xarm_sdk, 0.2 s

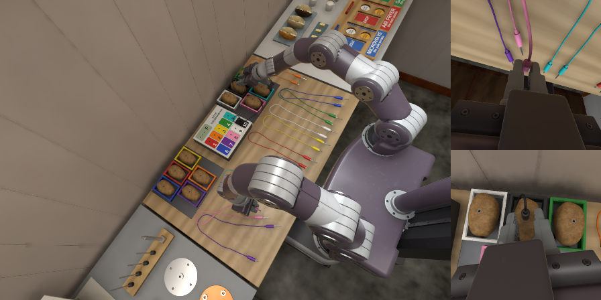R 688 -262 90, 70 7 -71, 23 -96 13, 26. L 325 227 105, -33 -6 -94, 19 -98 0, 12. Base. Camera 247 344 1017, 30 -26 -92, -83 -54 -12
right.set_servo_cartesian([687.5, -261.9, 90.0, 169.6, -43.8, 20.5])
right.set_gripper_position(231)
left.set_servo_cartesian([325.0, 227.0, 105.3, -179.9, 19.9, 11.2])
left.set_gripper_position(104)
base.move(0.0, 0.0, 0.0)

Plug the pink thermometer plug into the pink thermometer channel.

right.set_servo_cartesian([676.5, -261.8, 104.7, 164.7, -38.1, 20.3])
left.set_servo_cartesian([344.2, 202.0, 121.0, -180.4, 14.6, 5.0])
left.set_gripper_position(0)
base.move(-0.2, -0.1, 0.0)
